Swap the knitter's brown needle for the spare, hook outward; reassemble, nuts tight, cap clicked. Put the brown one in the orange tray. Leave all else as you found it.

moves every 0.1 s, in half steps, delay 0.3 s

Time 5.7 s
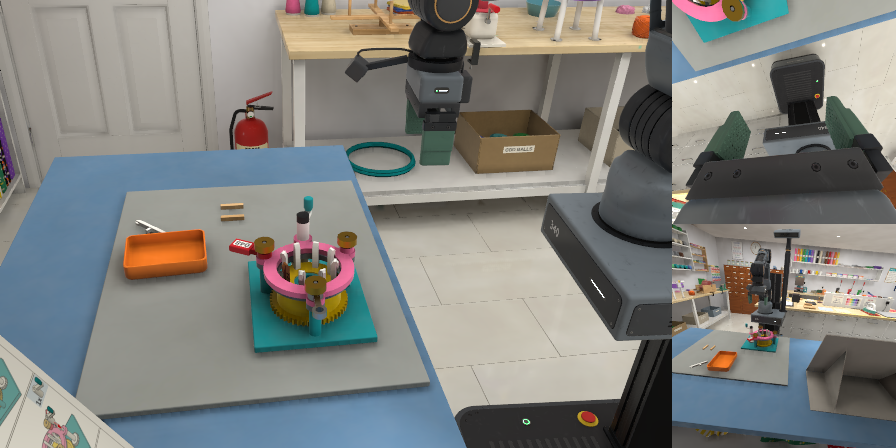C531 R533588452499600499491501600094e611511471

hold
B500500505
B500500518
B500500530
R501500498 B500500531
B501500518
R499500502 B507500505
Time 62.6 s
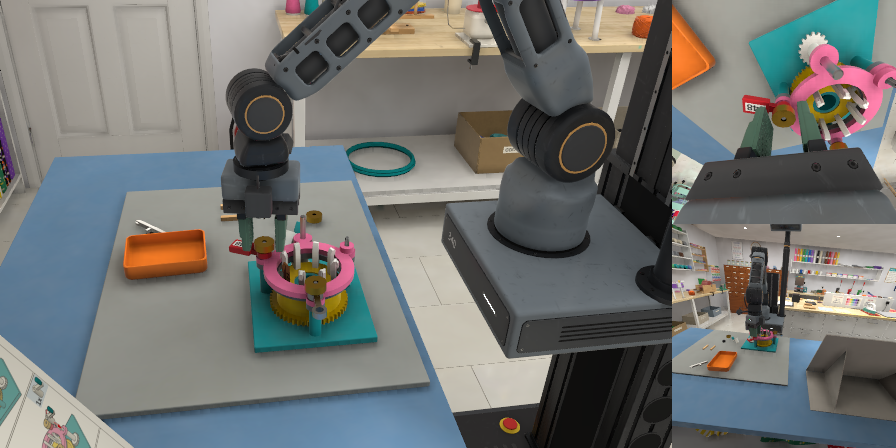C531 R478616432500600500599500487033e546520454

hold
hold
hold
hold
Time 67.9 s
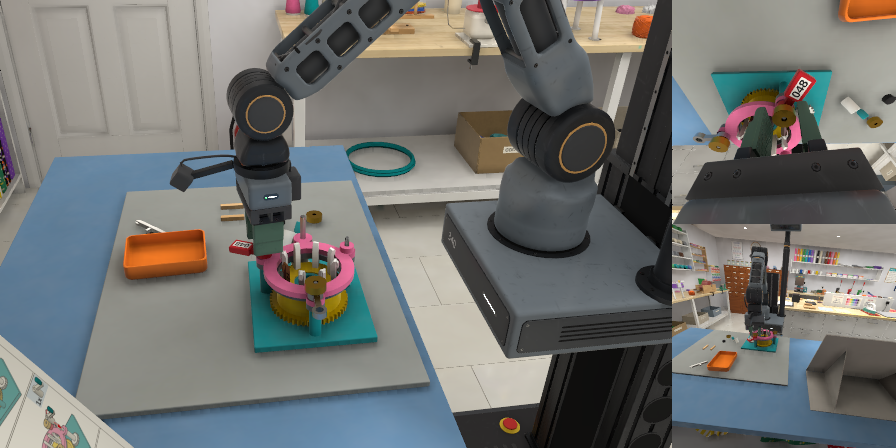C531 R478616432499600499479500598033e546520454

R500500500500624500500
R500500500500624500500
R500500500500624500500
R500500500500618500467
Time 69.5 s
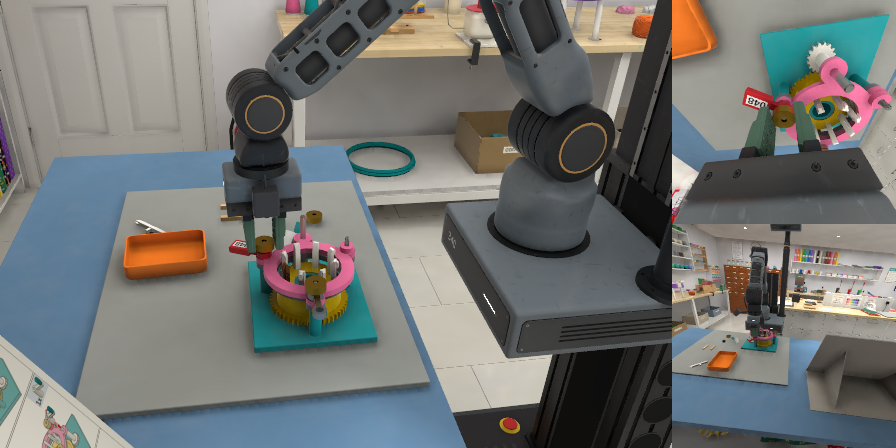C531 R478616432499600500590501543026e546520454

R502500501500374500500
R502500501501374498500
R502500501501376498500
R502500501501376498500
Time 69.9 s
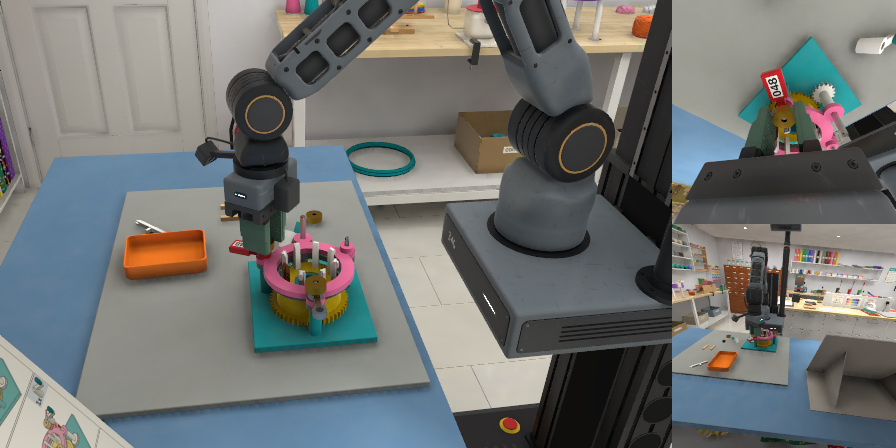C531 R478616432499600500534501594026e546520454

R502500501500376500500
R502500501500374500500
R502500501500374500500
R502500501501376498500
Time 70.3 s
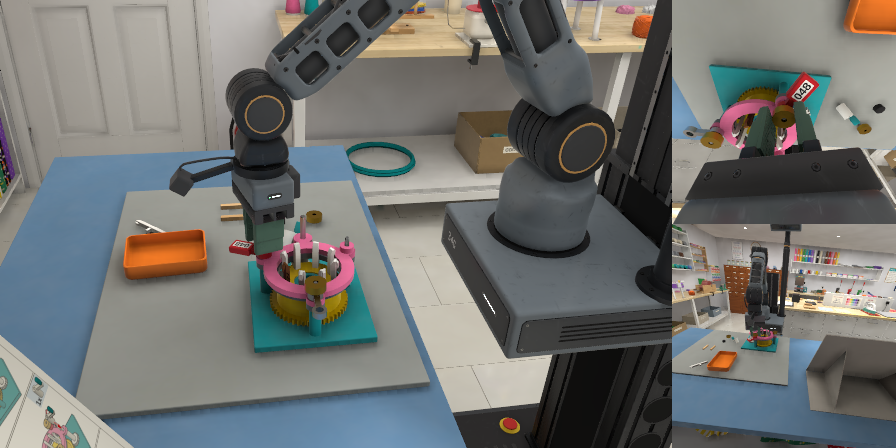C531 R478616432499600500438500579026e546520454

R502500501501376498500
R500500500500376500500
R500498500500376500500
R500498500500376500500
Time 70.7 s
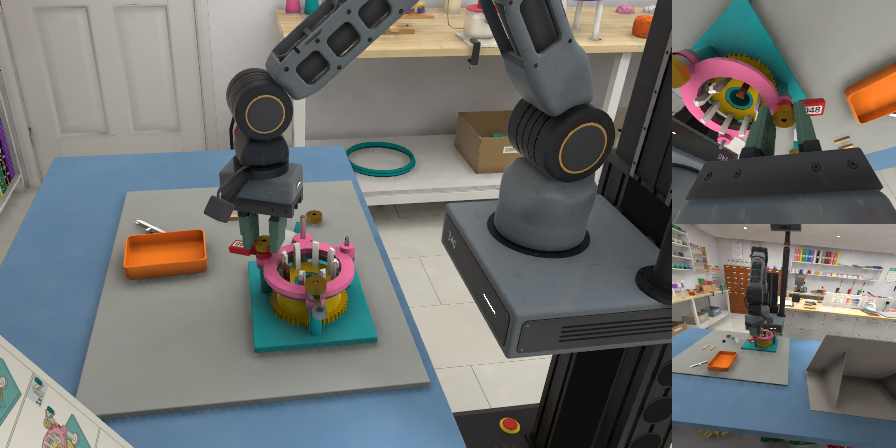C531 R478616432500600500400500500026e546520454

R502500501500374500500
R502500501501374498500
R502500501501374498500
R502500501501384498510
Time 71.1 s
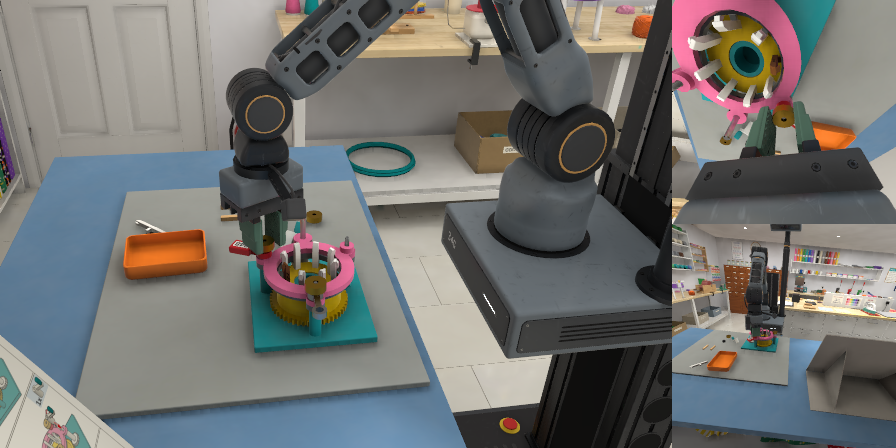C531 R478616432499600500437499422025e546520454

R502500501501426498508
hold
R502500501500496500500
R500500500500508500500
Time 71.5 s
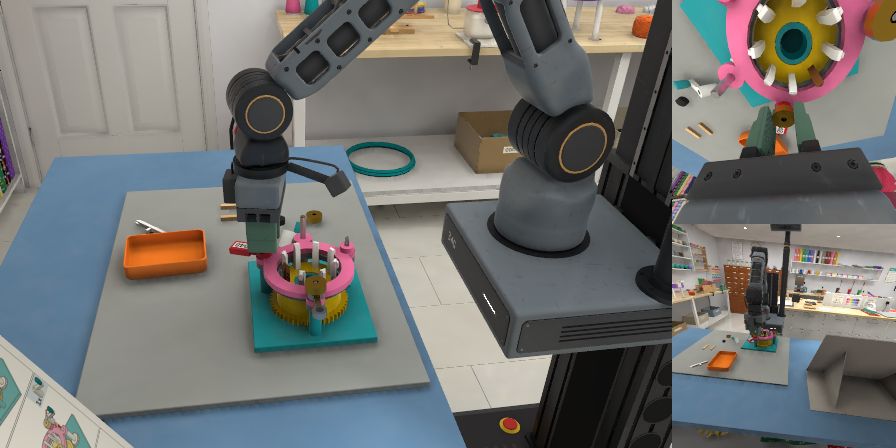C531 R478616432499600500505500400025e546520454

R500498500500550500500
R500500500500596500500
R498500499500620500500
R500500500500624500500
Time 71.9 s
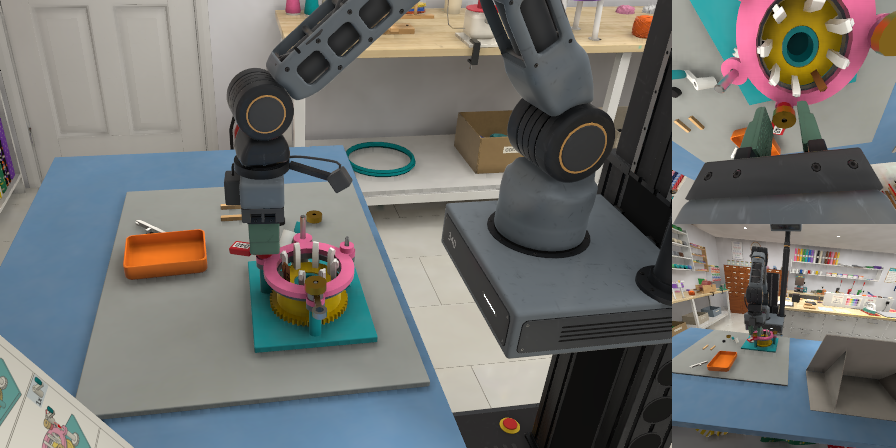C531 R479616432500600500497500400033e546520454

R500500500500624500500
R500500500500624500500
R500500500500624500500
R500500500502624501500
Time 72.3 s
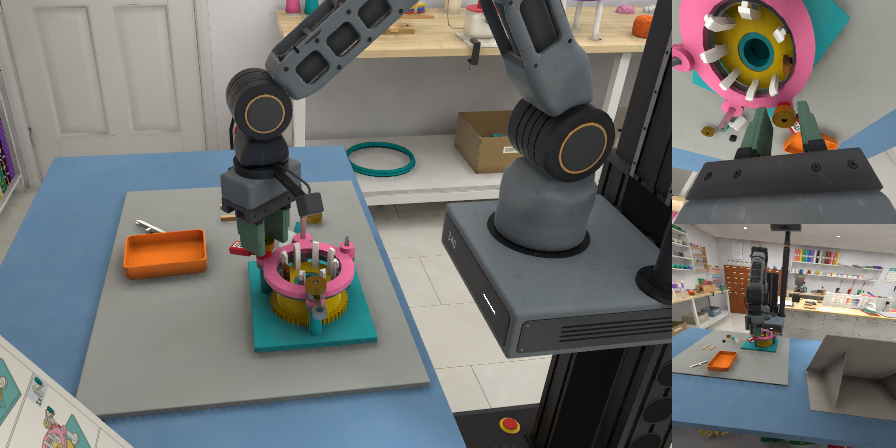C531 R479616432500600500421499438033e546520454

R500500500502626501500
R500500500500624500500
R500500500500624500500
R500500500500624500500
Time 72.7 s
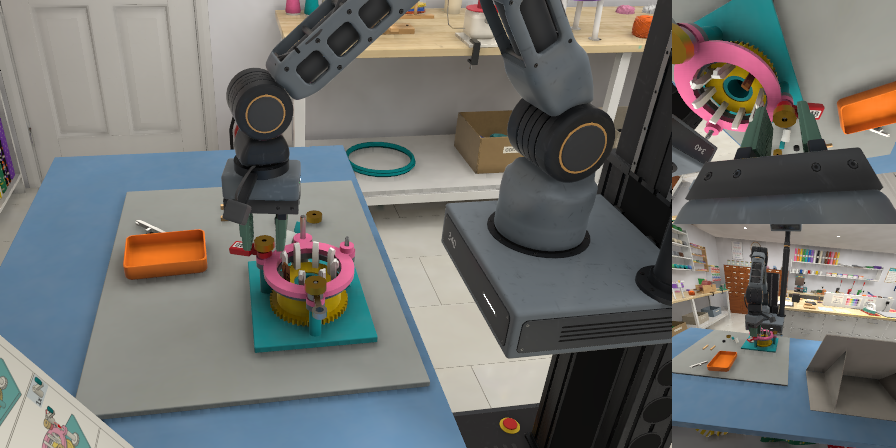C531 R479616432500600500403500523033e546520454

R500500500500624500500
R500500500500626500500
R500500500500626500500
R500500500500624500500
